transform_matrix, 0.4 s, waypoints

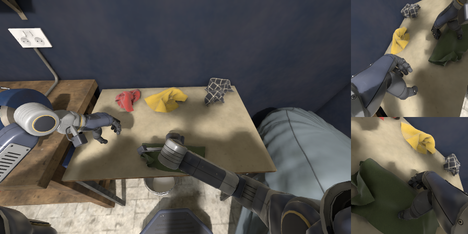R 404 1 818, 0 0 -100, 100 -8 0, 80, tips 15 -1 125, 21 94 126, 4 94 125, -13 95 122, -28 96 107. L 419 234 931, 0 0 -100, -77 64 0, 40, tips 15 -19 124, 21 -74 125, 4 -75 125, -13 -74 121, -28 -77 110. Base. Head -3 50. Camera 110 -3 1401, 64 -4 -77, -5 -100 0
right matrix: 0.082 0.997 0.003 0.404 0.997 -0.082 -0.002 0.001 -0.002 0.004 -1.000 0.818; gripper: 0.080; thumb: 0.015 -0.001 0.125; index: 0.021 0.094 0.126; middle: 0.004 0.094 0.125; ring: -0.013 0.095 0.122; little: -0.028 0.096 0.107
left matrix: -0.640 -0.768 -0.002 0.419 -0.768 0.640 -0.002 0.234 0.003 0.000 -1.000 0.931; gripper: 0.040; thumb: 0.015 -0.019 0.124; index: 0.021 -0.074 0.125; middle: 0.004 -0.075 0.125; ring: -0.013 -0.074 0.121; little: -0.028 -0.077 0.110
base: 0.000 0.000 0.000
head: -0.054 0.872

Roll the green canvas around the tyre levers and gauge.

right matrix: 0.083 0.997 0.003 0.404 0.997 -0.083 -0.003 0.000 -0.002 0.003 -1.000 0.814; gripper: 0.073; thumb: 0.015 0.003 0.124; index: 0.021 0.090 0.125; middle: 0.004 0.089 0.125; ring: -0.013 0.091 0.122; little: -0.028 0.092 0.108
left little: -0.028 -0.076 0.109
